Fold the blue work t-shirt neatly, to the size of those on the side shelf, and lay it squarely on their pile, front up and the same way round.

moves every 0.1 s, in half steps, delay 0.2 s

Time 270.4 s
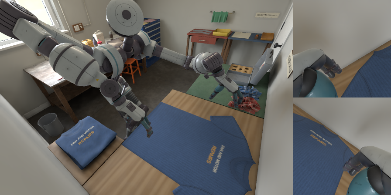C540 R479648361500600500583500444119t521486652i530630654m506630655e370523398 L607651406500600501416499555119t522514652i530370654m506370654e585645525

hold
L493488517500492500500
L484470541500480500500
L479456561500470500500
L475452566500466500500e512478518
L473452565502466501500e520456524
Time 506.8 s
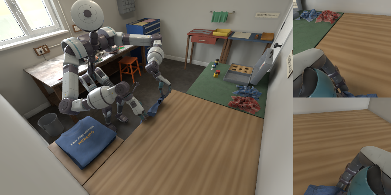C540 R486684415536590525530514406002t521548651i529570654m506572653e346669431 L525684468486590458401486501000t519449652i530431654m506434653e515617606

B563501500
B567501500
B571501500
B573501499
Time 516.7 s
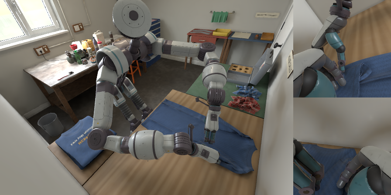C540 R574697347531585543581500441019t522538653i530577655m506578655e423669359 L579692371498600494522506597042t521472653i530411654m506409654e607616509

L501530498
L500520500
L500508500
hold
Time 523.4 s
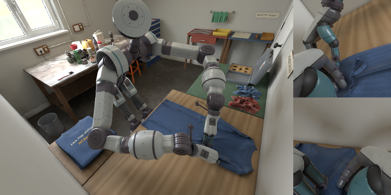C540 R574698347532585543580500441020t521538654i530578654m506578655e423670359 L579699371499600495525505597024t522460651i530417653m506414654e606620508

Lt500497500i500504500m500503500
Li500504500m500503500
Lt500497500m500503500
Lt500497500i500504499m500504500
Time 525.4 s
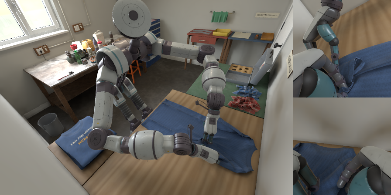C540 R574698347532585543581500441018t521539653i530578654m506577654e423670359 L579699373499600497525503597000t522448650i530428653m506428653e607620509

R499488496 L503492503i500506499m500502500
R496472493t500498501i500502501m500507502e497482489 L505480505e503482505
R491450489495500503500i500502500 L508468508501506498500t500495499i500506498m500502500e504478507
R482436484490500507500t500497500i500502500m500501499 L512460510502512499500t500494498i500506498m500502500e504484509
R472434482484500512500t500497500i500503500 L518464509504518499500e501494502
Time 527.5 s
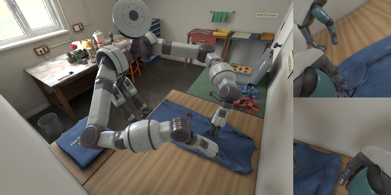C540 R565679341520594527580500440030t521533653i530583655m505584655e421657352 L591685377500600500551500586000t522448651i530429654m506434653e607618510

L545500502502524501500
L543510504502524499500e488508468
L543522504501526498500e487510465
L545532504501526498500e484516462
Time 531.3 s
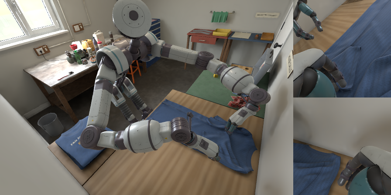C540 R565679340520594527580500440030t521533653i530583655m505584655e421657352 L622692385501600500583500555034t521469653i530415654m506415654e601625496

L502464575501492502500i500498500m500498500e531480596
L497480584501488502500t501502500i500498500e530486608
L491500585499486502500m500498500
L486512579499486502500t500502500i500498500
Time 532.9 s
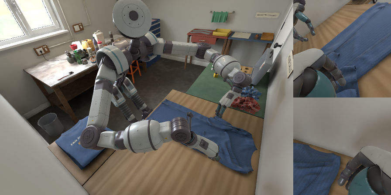C540 R565679340520594527580500440030t521533653i530583655m505584655e421657352 L619689418499600499573502568043t521474653i530410654m506410654e611625540

L499528498t500501500i500501500
L498520499i500501500
L498512501
L499508502t500498500i500501500m500501500
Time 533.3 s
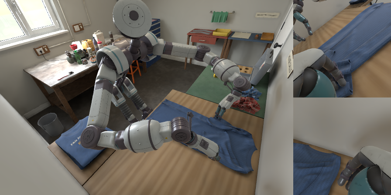C540 R565679341520594527580500440030t521533653i530583655m505584655e421657352 L620698419494600495575508566038t521471653i530412654m506411654e610630541

L498508499t500499500i500501500m500500501
L497508497t501495500i500503500m500501500
L495508495499500502500t501490498i500506499m500503499
L493508494
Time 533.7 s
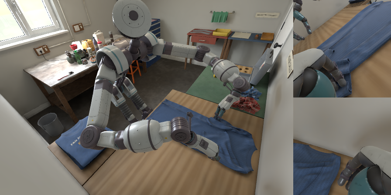C540 R565679341520594527580500440030t521533653i530583655m505584655e421657352 L620699419495600495575507566038t521471653i530413654m506412654e610631540

L493506496t501488497i500507498m500504499
L495504496t500494499i500503499
L494504498t500495499i500504500m500503500
L496502499498500501500t500499500i500501500
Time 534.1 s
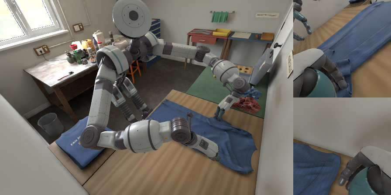C540 R565679340520594527580500440030t521533653i530583655m505584655e421657352 L619699418494600495575508566023t522461651i530419653m506416653e610631540

L496502499t500496500i500503500m500502501
L497502497t500495499i500504499m500502500
L497502497499500502500t500495499m500502500
L497502497t500496499i500504500m500503500
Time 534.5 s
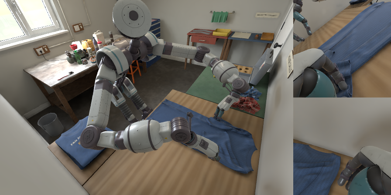C540 R565679341520594527580500440030t521533653i530583655m505584655e421657352 L618699418493600494575509566016t522457651i530423653m506420653e610632540

L497502497499500502500t500497500
L495502495t500497500m500502500
Lt500497499i500503499m500502500
Lt501496499m500502500
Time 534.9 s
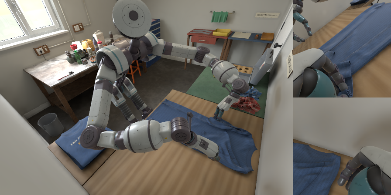C540 R565679340520594527580500440030t521533653i530583655m505584655e421657352 L617699417492599493574510566006t522452650i530427653m506424653e610633540

Li500502500
hold
Li500503500
Lt500497499m500501500
L500500500t500496499m500502500
L500488500e501488502
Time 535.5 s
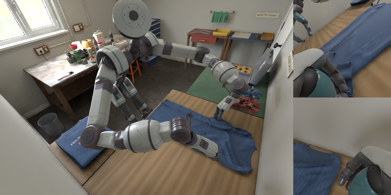C540 R565679341520594527580500440030t521533653i530583655m505584655e421657352 L617699417492599493574511566002t522450650i530430653m506426652e610633539

L499474498500498500500i500503499e503482503
L497460489501494498500t500496499e506474502
L492456483503490497500i500504499m500501500
L489454474508484494500t500495499
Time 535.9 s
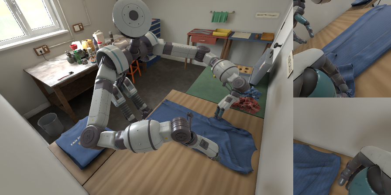C540 R565679340520594527580500440030t521533653i530583655m505584655e421656352 L616696416492599493574510567000t522450650i530430653m506428653e610631540

L488462468511480491500m500501500
L490472468508482492500m500501500
L492482477506486493500i500505498m500502500
L495490488t501495498
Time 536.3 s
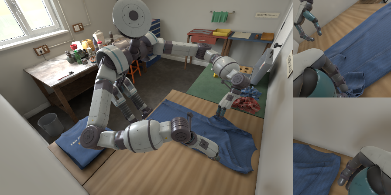C540 R565679341520594527580500440030t521533653i530583655m505584655e421657352 L615688411498600498566503575000t522449650i530429653m506428653e611625538

hold
L502500501
hold
L501500498500498500500
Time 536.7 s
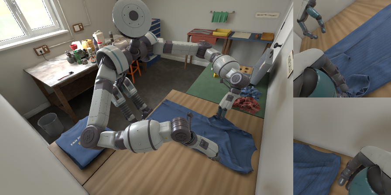C540 R565679341520594527580500440030t521533653i530583655m505584655e421657352 L614686409500600500562500578000t522449650i530430653m506430653e611622536

L496494493500496500500
L492490483500492500500e501484496
L489482474500486500500
L485478465500482500500
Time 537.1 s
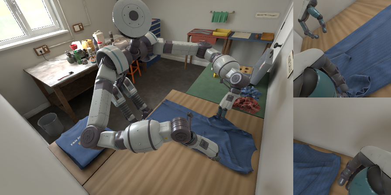C540 R565679341520594527580500440030t521533653i530583655m505584655e421657352 L613685408500600500561500579000t522449650i530430653m506430653e611622536

L479474455500476500500
L475472447500472500500
L474474443500470500500
L474480443498470499500e498470468
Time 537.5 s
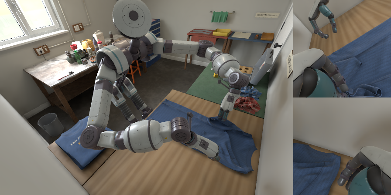C540 R565679341520594527580500440030t521533653i530583655m505584655e421657352 L610680400500600501548500588000t522449650i530430653m506430653e612618533

L473490440498470499500e497470466
L471498440498470499500e495474457
L474510439500470500500e493482452
L474518439498470499500e491484450
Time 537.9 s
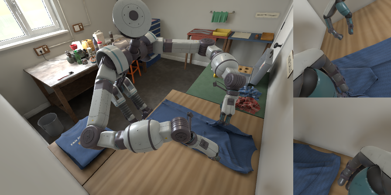C540 R565679341520594527580500440030t521533653i530583655m505584655e421657352 L604677388499600500528500596000t522449650i530430653m506430653e611612526

L472530438498470499500
L472536438499470498500
L472540436501470498500
L472544438501470498500e480504432
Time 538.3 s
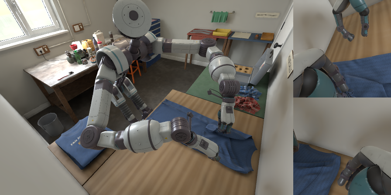C540 R565679341520594527580500440030t521533653i530583655m505584655e421657352 L599681375499600500507500600000t522449650i530430653m506430653e609609515

L474544445498474499500e480506438
L480538453498478499500
L487530465499484498500
L490522476499488498500
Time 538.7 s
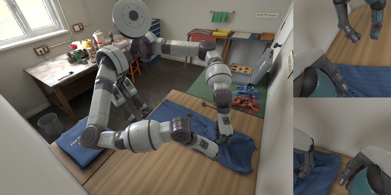C540 R565679340520594527580500440030t521533653i530583655m505584655e421657352 L593690363499600500487499599000t522449650i530430653m506430653e605609502

L495512488t501495499
hold
hold
Lt501494498i499506498
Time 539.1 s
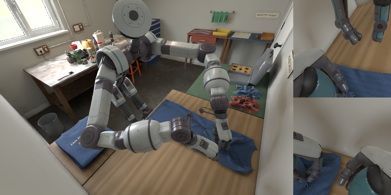C540 R565679340520594527580500440030t521533653i530583655m505584655e421657352 L591693359500600500480500598000t522449650i530430653m506430653e602611496

Lm500501500
L501504498
L506510493
L511516489
L514518487
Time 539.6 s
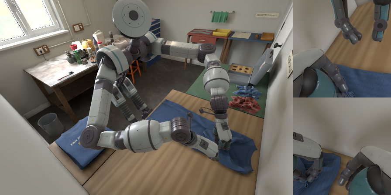C540 R565679341520594527580500440030t521533653i530583655m505584655e421657352 L591694359500600500480500598000t521448651i529429653m506431653e602612496

L511514489t501495499i500506499
L508508488t501500501i500503500m500498501
L504502487t500508502i500497501m500495502
L502498484t500514502i500491501m500490502
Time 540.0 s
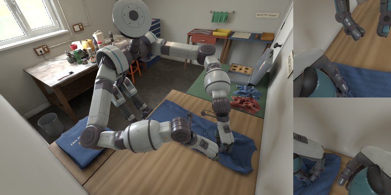C540 R565679340520594527580500440030t521533653i530583655m505584655e421657352 L594697356500600500480500598000t521449651i529430654m506431653e601614493

L502492484t500509502i500496501m500497501
L502486484t500509501i500496500m500496500
L503474488t500503500m500499500e497480489
L504456495t500504500i500495500m500495500
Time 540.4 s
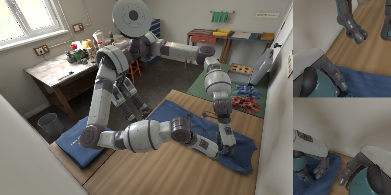C540 R565679340520594527580500440030t521533653i530583655m505584655e421657352 L594696353500600500480500598016t521460653i529424655m506424655e600615491

L499446502500498500500t500506500i500493500m500493500
L499456512500494500500t500509500i500490500m500490500
L497468524502490501500t501500500i500499500m500499500
L498466537502486501500t500501500i500499500m500499500
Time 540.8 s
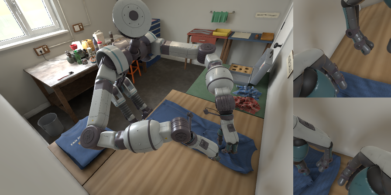C540 R565679340520594527580500440030t521533653i530583655m505584655e421657352 L595687352500600500479500598028t521467654i530418654m506418655e600610490

L497452547500482500500t500501500i500499500m500499500e518458540
L496442559500478500500t500506500i500494500m500494500e520446555
L495438569502476501500t500501500i500499500m500499500
L495438576502474501500t500503500i500497500m500497500
